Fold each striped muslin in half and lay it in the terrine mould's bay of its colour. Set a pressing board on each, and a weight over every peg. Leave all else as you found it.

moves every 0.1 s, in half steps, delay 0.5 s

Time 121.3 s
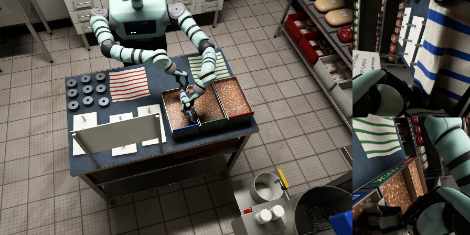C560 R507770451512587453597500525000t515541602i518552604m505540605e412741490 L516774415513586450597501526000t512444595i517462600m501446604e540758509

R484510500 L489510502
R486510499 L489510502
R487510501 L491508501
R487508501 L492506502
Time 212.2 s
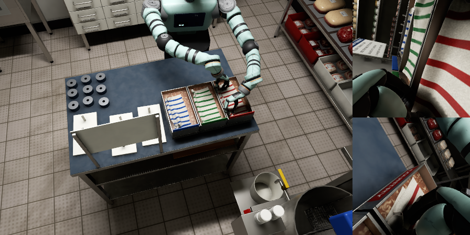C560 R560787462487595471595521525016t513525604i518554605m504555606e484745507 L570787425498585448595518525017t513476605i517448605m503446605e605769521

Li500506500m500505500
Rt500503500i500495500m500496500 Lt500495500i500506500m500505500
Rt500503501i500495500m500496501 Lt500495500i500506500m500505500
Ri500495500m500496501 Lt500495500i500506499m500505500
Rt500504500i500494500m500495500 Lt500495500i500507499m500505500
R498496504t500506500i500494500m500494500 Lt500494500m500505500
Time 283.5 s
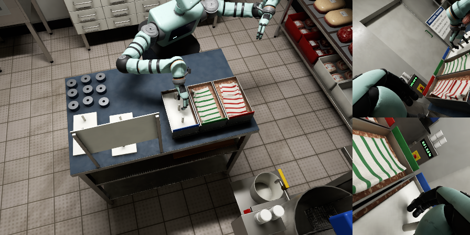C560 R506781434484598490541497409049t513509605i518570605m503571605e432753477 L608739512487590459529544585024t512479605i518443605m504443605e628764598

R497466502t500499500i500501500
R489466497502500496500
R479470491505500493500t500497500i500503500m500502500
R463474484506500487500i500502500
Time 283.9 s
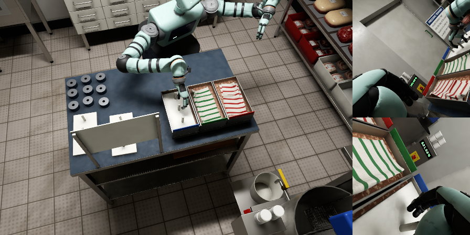C560 R506777434484598490541497409049t513509605i518570605m503571605e432752477 L608739512487590459529544585024t512479605i518443605m504443605e628764598

R448478477509498483500i500502500m500502500
R437482471511498482500t500497500i500502500m500503500
R432486470511500482500i500502500
R427490470508500486500t500496500i500503500m500503500
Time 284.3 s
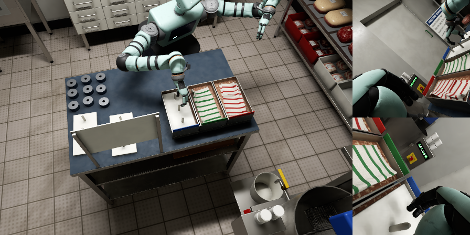C560 R505771433486599491541498409050t513508605i518571605m503571605e432750477 L608740512487590458529544585024t512479605i518443605m504443605e628764598

R425496469504500491500
R420500470t500496500i500504500m500503500
R416504470500500500500
R416506470499500503500t500497500i500503500m500504500
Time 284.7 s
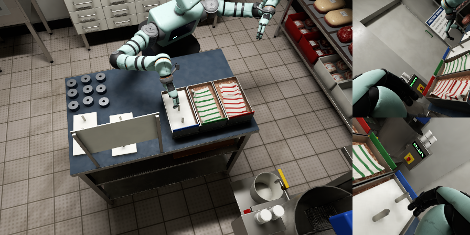C560 R491767427500600500542500409057t513504605i518574605m503575605e421750482 L608739512487590458529544585024t512479605i518443605m504443605e628764598

R416506470t500498500i500503500
R416504470499500503500t500497500i500503500m500503500
R416504470498500504500i500503500m500503500
R416506470t500497500i500503500m500503500
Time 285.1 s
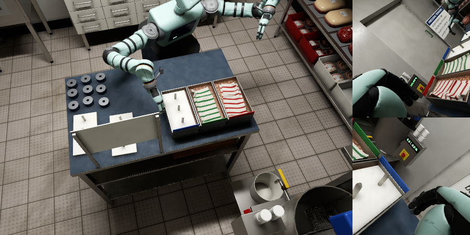C560 R474768419504600502542500409065t512500605i518578605m503578605e412750489 L608739512487590458529544585024t512479605i518443605m504443605e628764597

R416506470t500497500m500503500
R421508471499500503500t500497500i500502500m500503500
R428512475498500504500t500498500i500502500m501503500
R441518478t500498500
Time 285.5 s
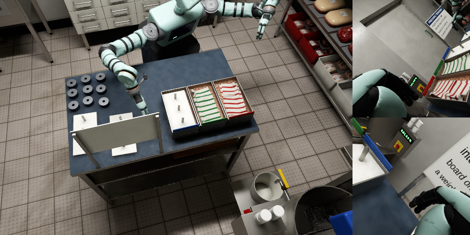C560 R455770412502600501542500409072t512497605i518582605m503581605e407749493 L608739512487590459529544585024t512479605i518443605m504443605e628764597

R453524483499502503500i500502500m500502500
R468528488
R480526493t501499500
R489518497m500501500
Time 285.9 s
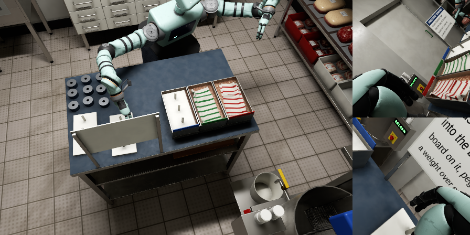C560 R437772405501600500542500409079t512493604i518586605m503585605e407750493 L607739512487590459529544585024t512479605i518443605m504443605e628764597

R493510500
hold
hold
hold
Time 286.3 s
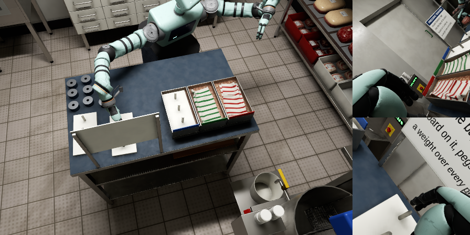C560 R429778401500600501542500409080t512492604i518586605m503587605e407751492 L607739512487590459529544585024t512479605i518443605m504443605e628764597

hold
hold
R503496505
hold
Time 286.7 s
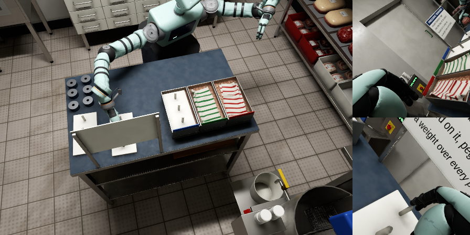C560 R428781401500600500542500409080t513491604i518586605m503587605e407752492 L607739512487590459529544585024t512479605i518443605m504443605e628764597

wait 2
Ri499502500m500499500
Ri498502499m500488500
Rt500499500i497502499m500463488
Rt500498499i496502499m501454468
Rm502467462
Rm501486474
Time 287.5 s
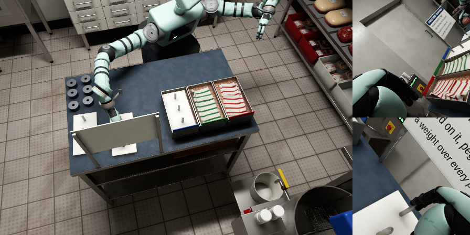C560 R428781401500600500542500409080t513491604i518586605m503587605e407751492 L607739512487590459529544585024t512479605i518443605m504443605e628764597

Ri499500500
Rm500498494
Rm500500495
Rt500504502i500496502
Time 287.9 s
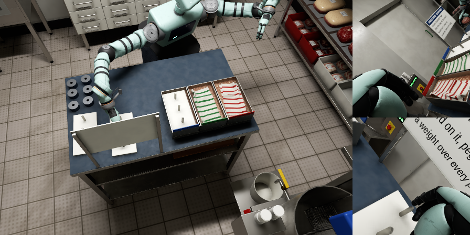C560 R428781401500600500542500409067t513490603i515588604m504551592e407751492 L607739512487590459529544585024t512479605i518443605m504443605e628764597

Rt500510503i500493502
R501500502t500503501i500499500
R501504502t500504500i500497500
R500506504t500503500i500495500
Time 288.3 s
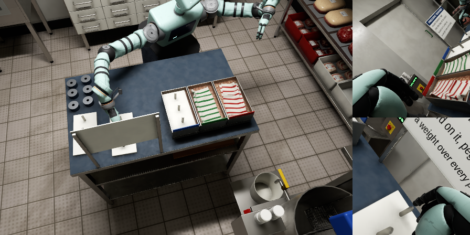C560 R428781401500600500542500409061t513489603i513589604m505536564e407751492 L607739512487590459529544585024t512479605i518443605m504443605e628764597

R500506504t500503500i500494500
R499506503t500507500i500494500
R499506503t500502501i500496501
R499504503t500507501i500489501m501500499
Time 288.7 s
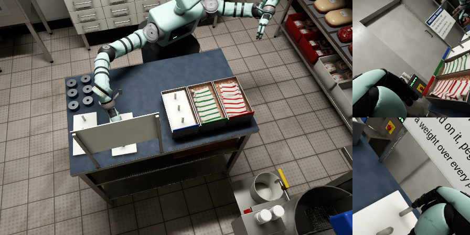C560 R428781401500600500542500409053t513495605i513585605m505537562e407752492 L607739512487590459529544585024t512479605i518443605m504443605e628764597

R500504504t500496499i500495500m501500500
R500506504t500502498i500498499
R499506503t500504498i500498499
R501504502t500507499i500495500
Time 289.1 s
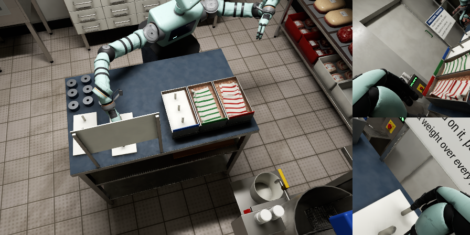C560 R428783401500600500542500409043t513501606i513577605m505537562e406752493 L607739512487590459529544585024t512479605i518443605m504443605e628764597

R501504502t500510500i500495500
R500504504t500511500i500495500
R500504504t500504500i500495500
R499504503t500503500i500495500
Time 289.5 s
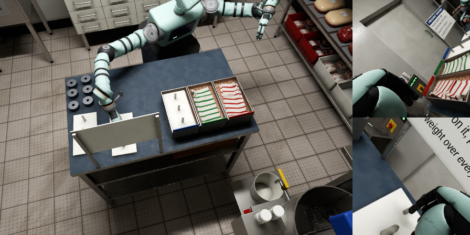C560 R428786401500600500542500409039t513503605i513571605m506537562e406752493 L607739512487590459529544585024t512479605i518443605m504443605e628764597

R501502502t500503500
R502500503t500504500
R500498504498500501500t500506499i500494499
Rt500515497i501485497m500500498
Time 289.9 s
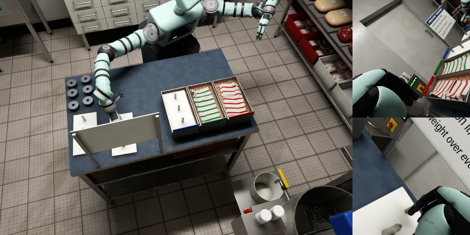C560 R428787401500600500542500409024t513514605i513565605m506537562e405752493 L607739512487590459529543585024t512479605i518443605m504443605e628764597

Rt499500500i499501500m499500500
Ri499506501
R499498503m500500501
R499500503t500497500
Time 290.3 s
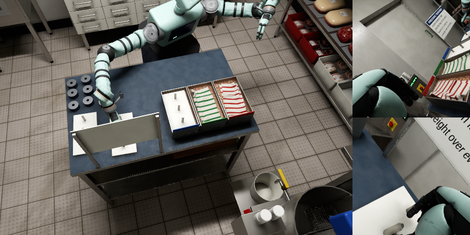C560 R429789401500600500542500409020t513516605i513561605m506537562e406752493 L607739512487590459529543585024t512479605i518443605m504443605e628764597

R499506503t501500500i500501500
R499510503i500499500
R499514503t500503500i500497500
R500514504t500510498i501490498m500500499
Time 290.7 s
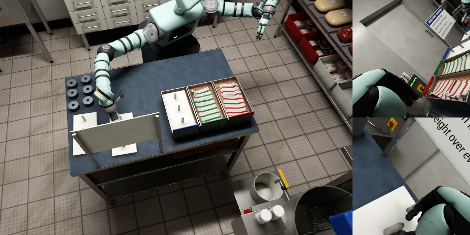C560 R428789401500600500542500409013t512521604i513557605m505537562e405752494 L607739512487590459529544585024t512479605i518443605m504443605e628764597

R500514504t500503500i500497500m500500501
R501514502499500498500t500499501i500502501
R501512502
R499506503t500498500i500502500
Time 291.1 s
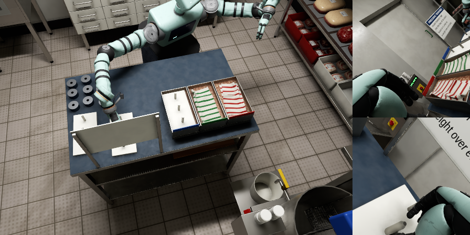C560 R428791401500600500542500409017t513519604i513560605m506537562e405752494 L607739512487590459529544585024t512479605i518443605m504443605e628764597

R499502503
hold
R500496504
hold
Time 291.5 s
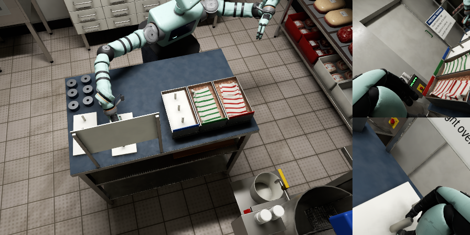C560 R428795401500600500542499409012t513522604i513557605m506537562e405753494 L607739512487590459529544585024t512479605i518443605m504443605e628764597

hold
Rt500504500i500496500
Ri500496499m500500499
R502496503t500501500i500499500
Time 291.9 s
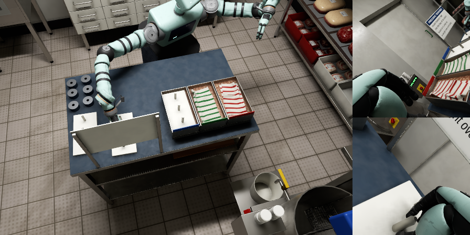C560 R428796401500600500542499409013t513521604i513558605m506537563e405753494 L607739512487590459529544585024t512479605i518443605m504443605e628764597

Rt500501500i500499500
Rt501506499i501494499m500500499
Rt500499500i500501500m500500501
Rt500505499i500496499m500499500
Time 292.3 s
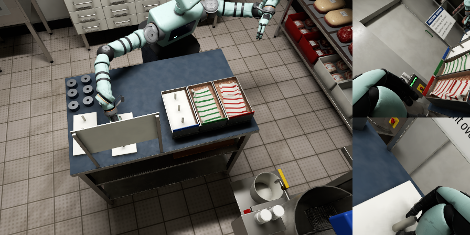C560 R428796401500600500542499409010t513524604i513555605m506537563e405753494 L607739512487590459529544585024t512479605i518443605m504443605e628764597

Rt499498501i499502501m500500501
Rt500502500i500498500m499500500
Rt500499501i500501501
Rt500504500i500496500
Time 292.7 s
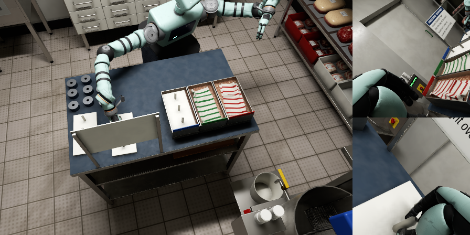C560 R429796401500600500542499409006t513526604i513553605m506537562e405753494 L607739512487590459529544585024t512479605i518443605m504443605e628764597

Rt500503499i500497499
Rt501510497i501491497m501500498
Rt501514495i502487495m501500497
Rt501514495
Rm500500497
Ri502488496
Rt502513496m500500497
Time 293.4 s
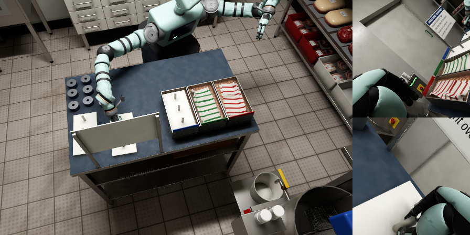C560 R428796401500600500542499409002t513529604i513550605m505537562e405753494 L607739512487590459529543585024t512479605i518443605m504443605e628764597

hold
hold
Rm500500498
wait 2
R500494504m500500498
R500490504
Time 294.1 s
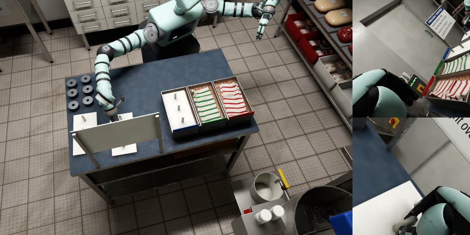C560 R428796401500600500542499409000t513530604i513549605m506537555e404753494 L607739512487590459529543585024t512479605i518443605m504443605e628764597

R499488503
R499486503
R500484504
R501482506
R500484504
R500482504
R502482503
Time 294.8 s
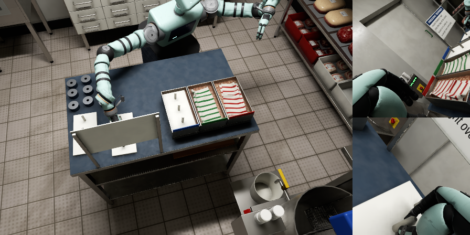C560 R428796401500600500542500409000t513530604i513549605m506537553e405753494 L607740512487590459529543585024t512479605i518443605m504443605e628764597

R502484503
R500488504
R500490504
hold
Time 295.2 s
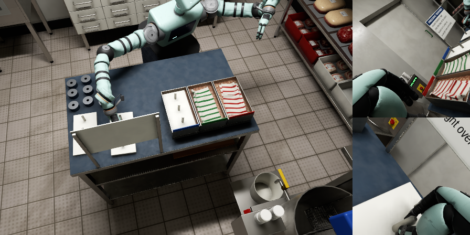C560 R428794401500600500542499409000t513530604i513549605m506537553e405752494 L607739512487590459529543585024t512479605i518443605m504443605e628764598

hold
R501490506
R501486506500498500500
R501482506
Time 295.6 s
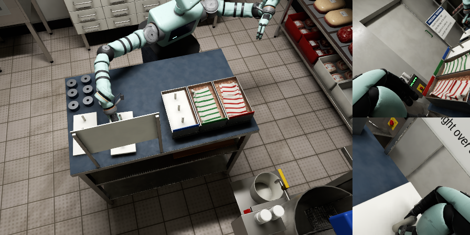C560 R428792401500600500542499409000t513530604i513549605m506537553e405752494 L607739512487590459529543585024t512479605i518443605m504443605e628764598

R502478508
R503472510
R504466511
R507462512499498498500
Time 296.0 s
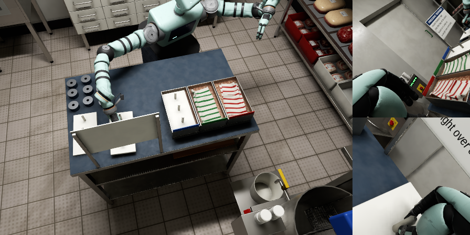C560 R428791401500600500542500409000t513530604i513549605m506537553e405752494 L607739512487590459529543585024t512479605i518443605m504443605e628764598

R508458514
R512456514498498501500
R516458516498498501500
R523460519499498498500
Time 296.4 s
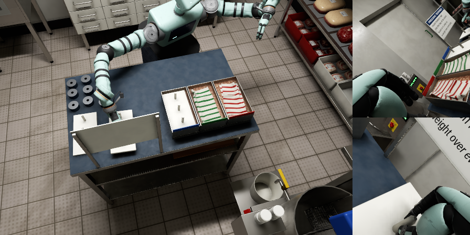C560 R429788402500600500542500409000t513530604i513549605m506537553e405751495 L607739512487590459529543585024t512479605i518443605m504443605e628764598

R531458521499498498500
R536460523500498500500
R540462525500498500500
R544462528
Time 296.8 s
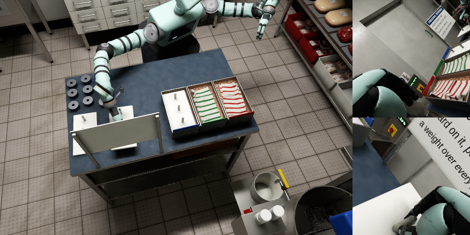C560 R431781403501600499544499410000t513530604i513549605m506537553e404750495 L607739512487590459529543585024t512479605i518443605m504443605e628764598

R545462527499498498500
R547462526497496499500
R550466527
R553470527
